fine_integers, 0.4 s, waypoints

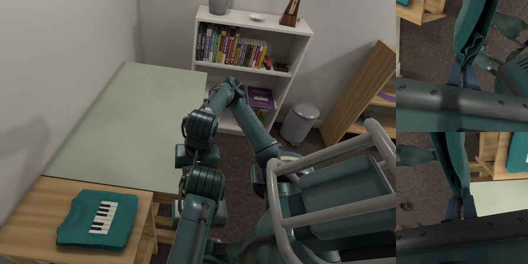R 315 -165 282, 1 0 -100, 98 19 1, 6. L 290 -14 282, 0 0 -100, -98 -20 0, 7. Base. Camera 307 194 826, 2 -71 -71, -99 -13 9
31535,-16536,28246,19927,24195,46,648,28960,-1389,28242,24359,-19828,-29,658,0,0,0

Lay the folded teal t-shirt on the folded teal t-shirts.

31519,-16567,28256,19917,24218,38,417,28971,-1396,28243,24369,-19809,-46,441,586,2603,4
